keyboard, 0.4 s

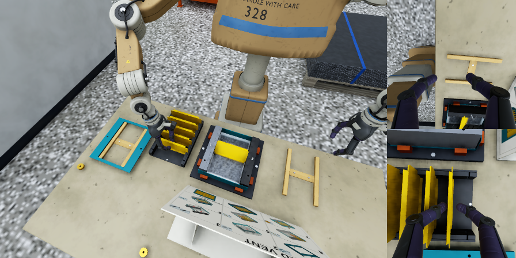R -100 684 398, 32 94 -13, -36 0 -93, 17, tips 0 -17 146, 0 17 146. L 505 597 344, -8 100 2, -23 0 -97, 55, tips 0 36 146, 0 -36 147. Base. Camera 740, 0 82 57, 100 1 0

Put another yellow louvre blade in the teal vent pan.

R> f1 x12 thumb 0 7 0 index 0 -6 0
